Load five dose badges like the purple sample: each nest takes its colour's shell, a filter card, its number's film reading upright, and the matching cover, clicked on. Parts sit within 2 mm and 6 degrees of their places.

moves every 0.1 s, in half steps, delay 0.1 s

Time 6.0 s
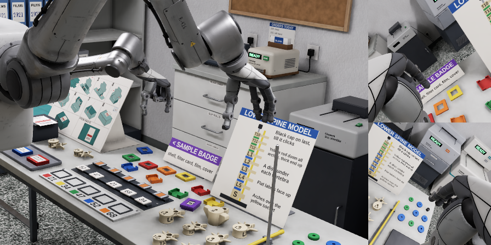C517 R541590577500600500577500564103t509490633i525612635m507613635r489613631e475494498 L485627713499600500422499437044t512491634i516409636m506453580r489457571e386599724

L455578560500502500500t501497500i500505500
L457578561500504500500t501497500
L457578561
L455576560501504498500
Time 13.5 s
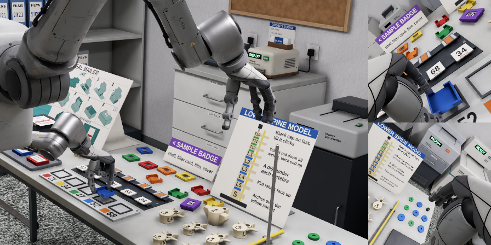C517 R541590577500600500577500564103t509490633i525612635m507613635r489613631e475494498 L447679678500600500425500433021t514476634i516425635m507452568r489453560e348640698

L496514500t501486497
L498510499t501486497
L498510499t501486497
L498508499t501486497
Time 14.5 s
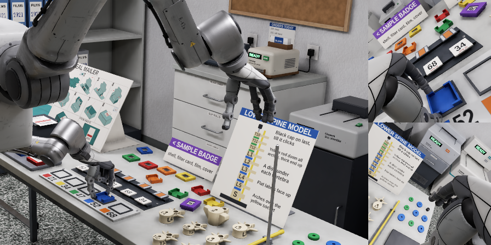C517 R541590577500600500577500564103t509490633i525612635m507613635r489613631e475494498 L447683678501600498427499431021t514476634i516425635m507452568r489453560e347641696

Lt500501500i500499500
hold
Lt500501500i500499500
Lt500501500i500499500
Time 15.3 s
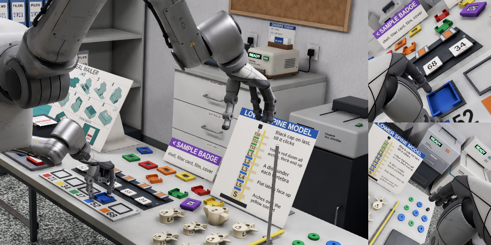C517 R541590577500600500577500564103t509490633i525612635m507613635r489613631e475494499 L447683678500600498427499431031t513482634i516417635m507453572r489455563e347641696

Lm500500506r500501506
hold
Lm500500502
L497496501m500500501r500500501
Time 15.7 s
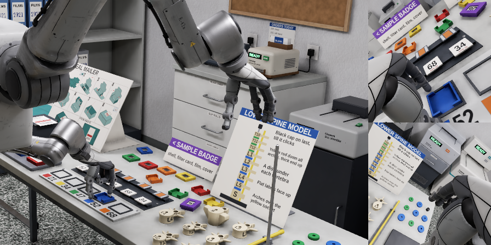C517 R541590577500600500577500564103t509490633i525612635m507613635r489613631e475494498 L447683678500600498427499431032t513483634i516416635m507453579r489457570e347641696

L497486501m500500501
L500474500
L517466506500498500500
L544462515500496500500e553492514
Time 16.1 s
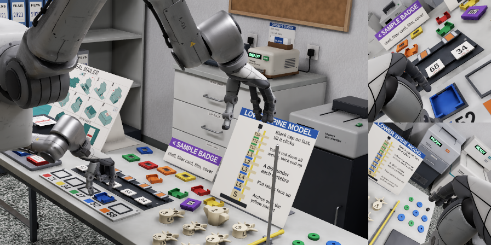C517 R541590577500600500577500564103t509490633i525612635m507613635r489613631e475494498 L447680678501600498427499431032t513483634i516416635m507453580r489457571e347641696

L570468525500496500500e573490516
L585482531502496501500e584490511
L593492532502496501500e587492503
L593496532501496498500e585488501
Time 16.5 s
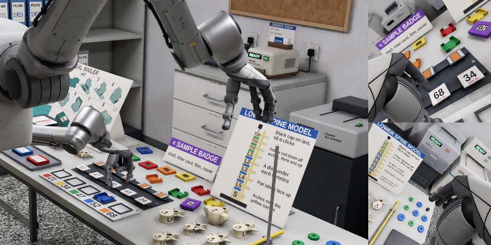C517 R541590577500600500577500564103t509490633i525612635m507613635r489613631e476494498 L461675683500600498429499429032t513483634i516416635m507453580r489457571e361639699

L593496532501494498500e584486498
L592496534e586482495
L592498534503496499500e583478491
L588500532503494499500e581476491
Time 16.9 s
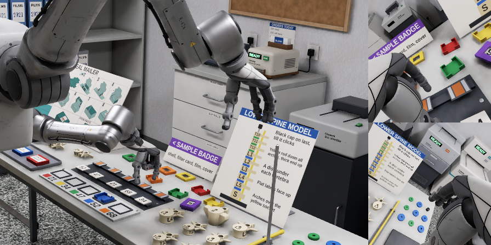C517 R541590577500600500577500564103t509490633i525612635m507613635r489613631e475494498 L484675690499600499432499427032t513483634i516416635m507453580r489457571e380636698

L581500529
L568504524501496498500
L548508519
L528512511
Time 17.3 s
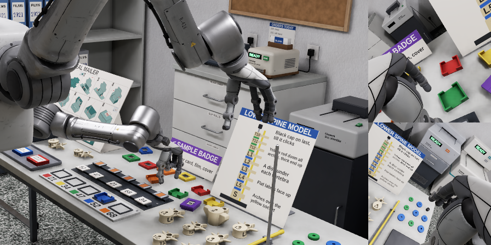C517 R541590577500600500577500564103t509490633i525612635m507613635r489613631e475494498 L499675695499600499434499425032t513483634i516416635m507453580r489457571e396631696

L510510506
L501506503
hold
hold
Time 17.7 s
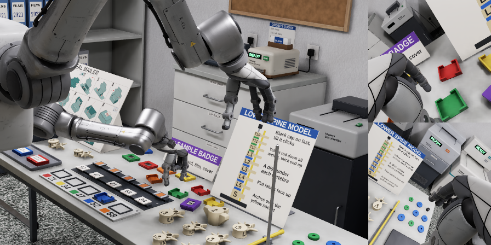C517 R541590577500600500577500564103t509490633i525612635m507613635r489613631e475494498 L504678697500600499434499425032t513483634i516416635m507453580r489457571e399630694

hold
L496508499
L496518499501498498500
L496526500
L497530501
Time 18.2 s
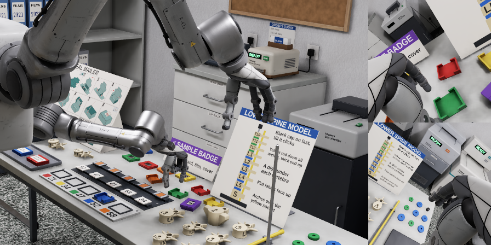C517 R541590577500600500577500564103t509490633i525612635m507613635r489613631e475494498 L504680697500600500435500424032t513483634i516416635m507453580r489457571e399631693

L497526501
L498518499
hold
hold
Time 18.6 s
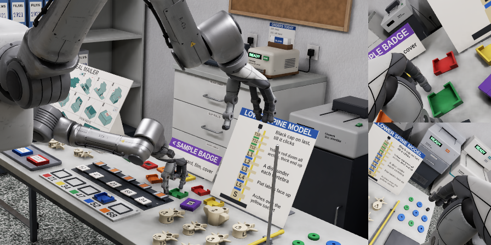C517 R541590577500600500577500564103t509490633i525612635m507613635r489613631e475494498 L504685697500600500435500424032t513483634i516416635m507453580r489457571e398633692

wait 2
Lt500499500i500502500
Lt501495500i500505500
Li500505500
Lt501496500i500505500
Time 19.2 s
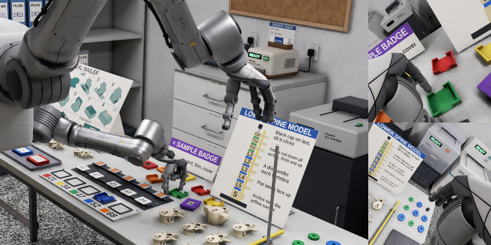C517 R541590577500600500577500564103t509490633i525612635m507613635r489613631e475494498 L504686697500600500435500424030t513482634i516418635m507453580r489457571e398633691

Lt501496500i500505500
Li500505500
Lt501496500i500505500
Lt500496499i500505499
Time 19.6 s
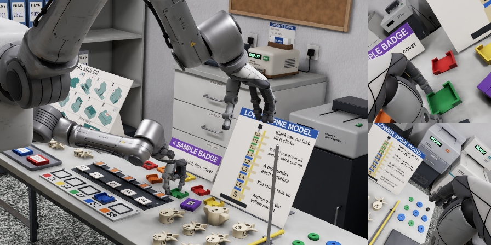C517 R541590577500600500577500564103t509490633i525612635m507613635r489613631e475494498 L504686697500600500435500424022t514477634i516424636m507453580r489457571e398633691

Lt501491498i501510498m500500497r500499497
Lt501486497i502514496r500500497
Lt501486497m500500496r500500497
L496486500t501485497i502514497m500500497r500500497
L494474500t501485497i501514497m500500497r500500497e502488511
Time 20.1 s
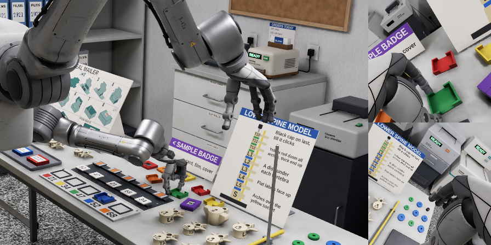C517 R541590577500600500577500564103t509490633i525612635m507613635r489613631e475494498 L504686697500600500435500424021t514476634i517425635m507453577r489456568e398633691

L481462499500502500500t501485497m500500497r500499497
L462456498t501485497m500500497r500499497
L432464497500504500500t501485497m500500497r500499497
L407476496500506500500t501485497m500500497r500499497
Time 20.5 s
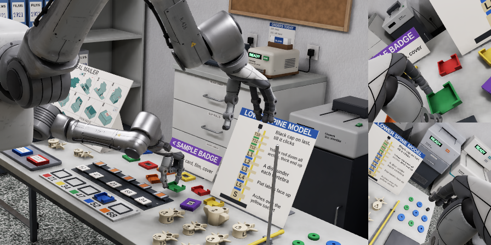C517 R541590577500600500577500564103t509490633i525612635m507613635r489613631e475494498 L500679697501600500434500425021t514476634i516425635m507453573r489455564e395632695

L394488496t501485497m500500497e409514529
L390496496499504502500t501485497m500499498r500499498
L390500496499506502500t501485497m500499498r500499499
L391500494497506501500t501485497m500499499
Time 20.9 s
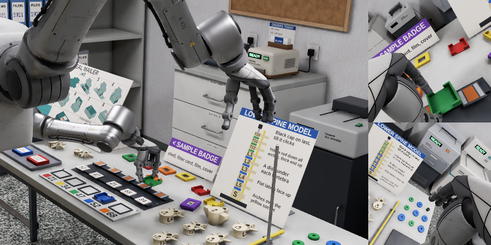C517 R540590577500600500577500564103t509490633i525612635m507613635r489613631e475494498 L479675696501600500432501427021t514476634i516425635m507453569r489454561e376635701

L391500494497504501500t501485497m500499499e396498513
L389500493499504502500t501485497e396490513
L389502493499506502500t500485497e394486508
L393504495t500485497e395482505
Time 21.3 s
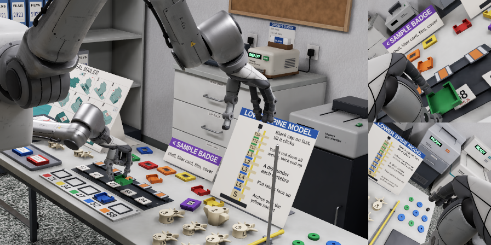C517 R541590577500600500577500564103t509490633i525612635m507613635r489613631e475494498 L456675695501600500429501430021t514476634i516425635m507451568r489454560e353635704

L407506496500504500500t500485497
L424508496t500485497
L449512498499502502500t500485497
L471514497t500485497
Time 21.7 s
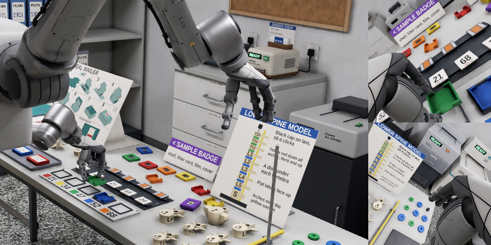C517 R540590577500600500577500564103t509490633i525612635m507613635r489613631e476494498 L437677694501600500427501432021t514476634i516425635m507451568r489454560e333631704

L487510499t500485497
L496504500t500485497
Lt500485497
Lt500485497
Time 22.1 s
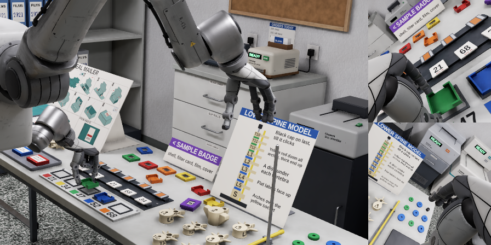C517 R541590577500600500577500564103t509490633i525612635m507613635r489613631e476494498 L433679694500600500427500432021t514476634i516425635m507451568r489454560e329631703

Lt500485497
L498506499499500497500t500485497
L498514499t500485497
L498516499499500497500t500485497
L498512499t500485497
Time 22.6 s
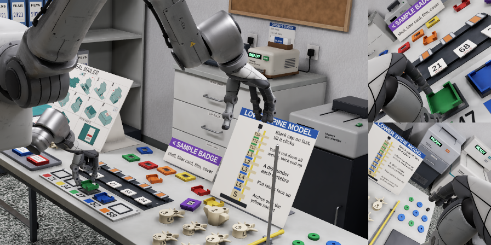C517 R540590577500600500577500564103t509490633i525612635m507613635r489613631e476494498 L433681694501600499427500432021t514476634i516425635m507451568r489454560e328631702

L498510499t500485497
L498510499t499485497
Lt499485497
Lt499485497
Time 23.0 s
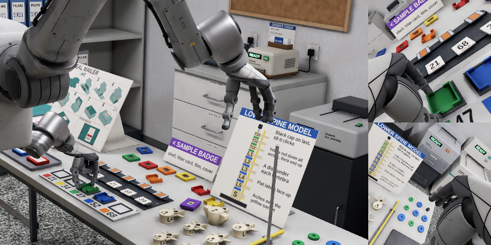C517 R541590577500600500577500564103t509490633i525612635m507613635r489613631e476494498 L433683694502600499427501432021t514476634i516425635m507451568r489454560e328632701

Lt499485497
Lt499485497
Lt500489498i502511498
Lt500496499i501504499
Lt500501500i500499500
hold
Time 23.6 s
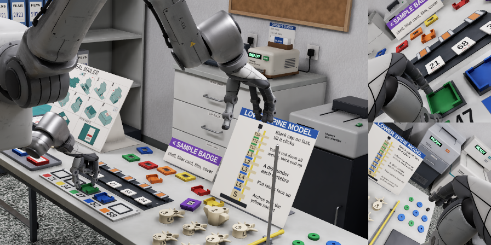C517 R541590577500600500577500564103t509490633i525612635m507613635r489613631e476494498 L433683694502600499427501432023t514477634i517424635m507451568r489454560e328632701

Lt500501500i500499500
hold
Lt500503500i500497500
Lt499506500i500493500m500501504r500501503
Lt499505500m500502507r500502506
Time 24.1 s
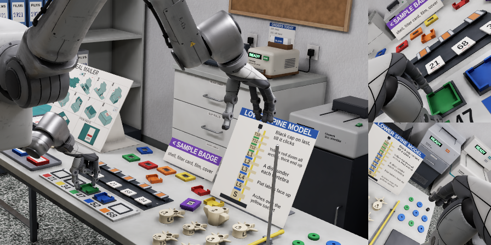C517 R541590577500600500577500564103t509490633i525612635m507613635r489613631e476494498 L433683694502600499427501432025t514478634i516423635m507451568r489454560e328632701

Lt500502500m500502508r500503507
Lm500500507r500502507
Lm500500505
Lr500500503
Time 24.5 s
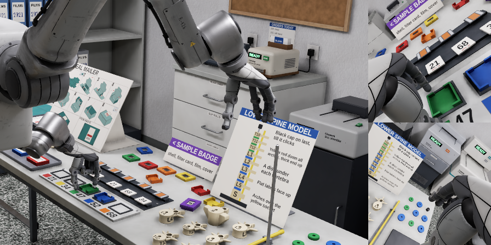C517 R541590577500600500577500564103t509490633i525612635m507613635r489613631e476494498 L433683694502600499427501432032t513483634i516416635m507453575r489456567e328632701

L498496499m500500502
L498492499
L500480500
L505470504500502500500
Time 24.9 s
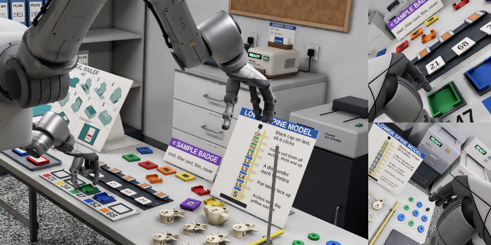C517 R541590577500600500577500564103t509490633i525612635m507613635r489613631e476494498 L433683694502600499427501432032t513483634i516416635m507453580r489457571e328632701

L527464519500504500500e531482531
L551466535500508500500
L572476547500512500500
L580488553500512500500
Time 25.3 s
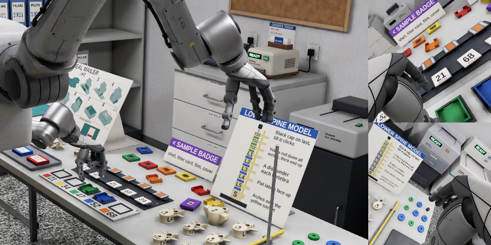C517 R540590577500600500577500564103t509490633i525612635m507613635r489613631e476494498 L439676697502600499424501435032t513483634i516416635m507453580r489457571e333629707

L583492556502514501500e572478534
L583496556502516501500e573474533
L583496556500516500500e573476526
L583498556501514498500e574478520
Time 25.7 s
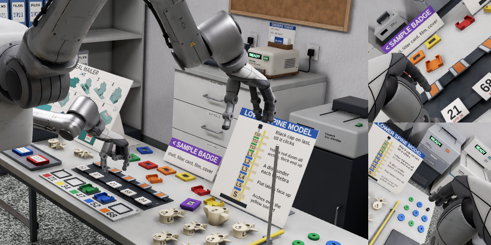C517 R541590577500600500577500564103t509490633i525612635m507613635r489613631e475494498 L457675709500600499418500443032t513483634i516416635m507453580r489457571e349624714

L582498555503514499500
L579500552503514499500
L568502546501512498500
L555504536501510498500
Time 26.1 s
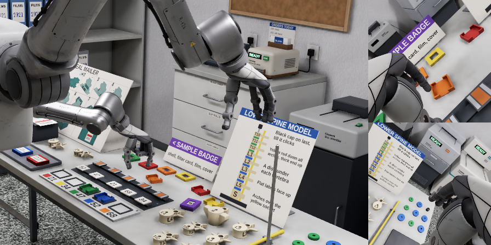C517 R541590577500600500577500564103t509490633i525612635m507613635r489613631e475494498 L475675721500600499412499452032t513483634i516416635m507453580r489457571e364619717

L534510524
L516514513
L504510506
hold
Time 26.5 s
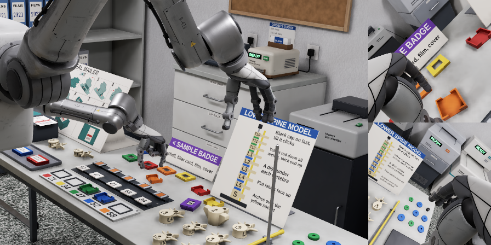C517 R541590577500600500577500564103t509490633i525612635m507613635r489613631e475494498 L484677727500600499410499456032t513483634i516416635m507453580r489457571e372618717

hold
L499508497
L499518497500502500500
L498530499
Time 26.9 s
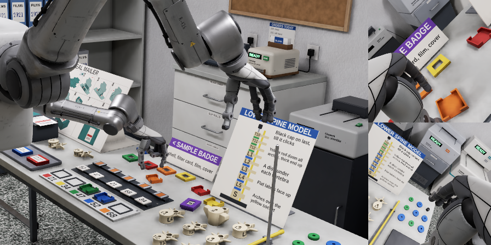C517 R541590577500600500577500564103t509490633i525612635m507613635r489613631e475494498 L484678727500600500410500456032t513483634i516416635m507453580r489457571e373619717

L498532499
L496526499
L498518499
L498508499
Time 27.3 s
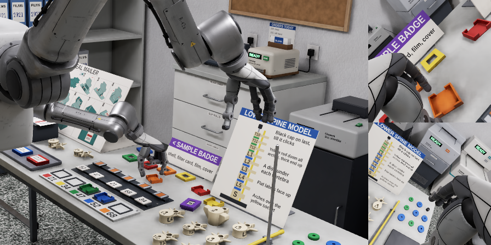C517 R541590577500600500577500564103t509490633i525612635m507613635r489613631e475494498 L484684726500600499410500457032t513483634i516416635m507453580r489457571e373621715

hold
hold
Lt501497500i500504500
Lt501496500i500505500
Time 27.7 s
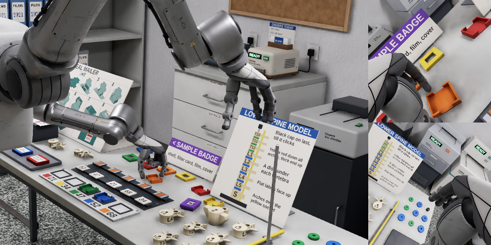C517 R541590577500600500577500564103t509490633i525612635m507613635r489613631e475494498 L484686726500600500410500457032t513483634i516416635m507453580r489457571e373622714

Lt501496500i500505500
Lt501496500i500505500
Li500505500
Lt501497500i500505500
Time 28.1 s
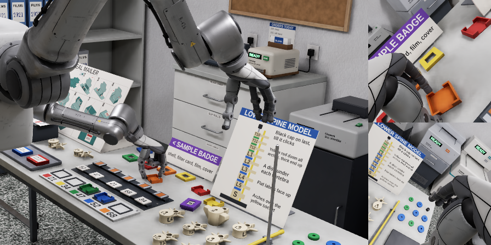C517 R541590577500600500577500564103t509490633i525612635m507613635r489613631e475494498 L484686726500600500410500457024t514478634i516422636m507453580r489457571e373622714

Lt500501500i500501500
Lt500494499i500506499m500500499r500500499
Lt501489498i501511497m500500497r500500497
Lt501485497i502514496m500500496
L498494499t501486497i502513497r500500497
L498482499t501485497i501513497m500500497r500500497
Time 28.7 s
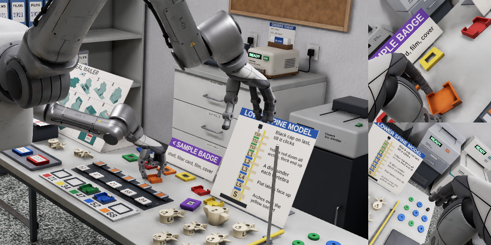C517 R541590577500600500577500564103t509490633i525612635m507613635r489613631e475494498 L484686726500600500410500457021t514477634i517425635m507453577r489457569e373622714

L495468492501498498500t501485497i501513497m500500497r500500497e498488510
L491456479501494498500t501485497m500500497r500499497
L482458457500492500500t501485497m500500497r500499497
L474470430499490502500t501485497m500500497r500499497
